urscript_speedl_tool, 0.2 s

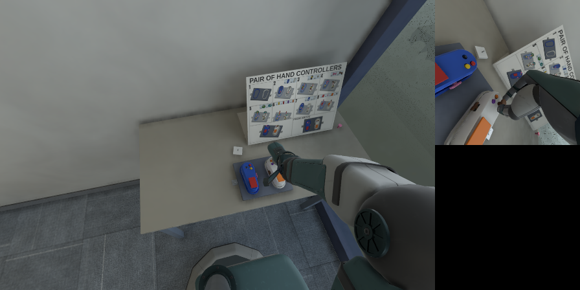R 235 691 330, 30 95 11, -24 -3 97, 5, tips 15 32 124, 15 60 126, 7 44 68. Base. Head 77 60. Camera 764, 0 87 50, 100 0 0

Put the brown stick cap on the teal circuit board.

speedl(in_tool([0.000, 0.000, 0.000, 0.00, 0.00, 0.00]), a=5)
rq_move(232)
set_thumb([0.000, -0.016, 0.000])
set_index([0.000, 0.016, 0.000])
set_middle([0.000, 0.000, 0.000])
set_base([0.000, 0.000, 0.00])
set_head([0.00, 0.00])
